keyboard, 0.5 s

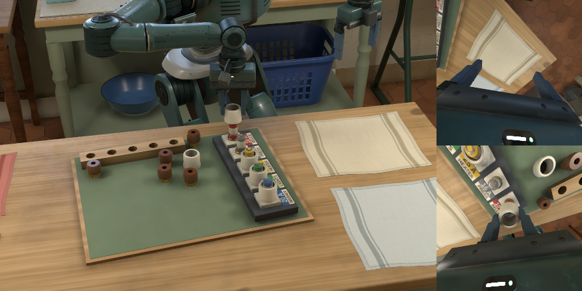R 19 895 1471, 0 100 0, -100 0 1, 41. L 333 777 1565, 0 100 0, 81 0 59, 110. Base. Camera 1849, -1 56 83, 100 2 0

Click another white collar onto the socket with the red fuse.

R> f30 x10
